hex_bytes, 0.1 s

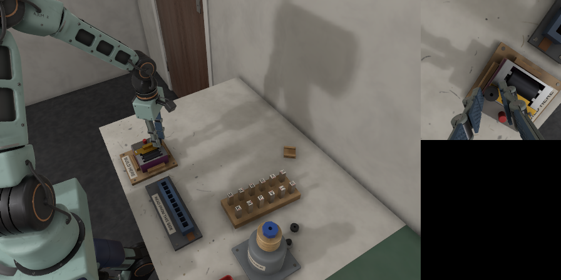R -221 694 708, -2 100 1, -24 0 -97, 29. Base. Camera 779, -4 71 70, 100 6 0

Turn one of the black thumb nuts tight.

7FB7FD8027FC7FB569B99800800800
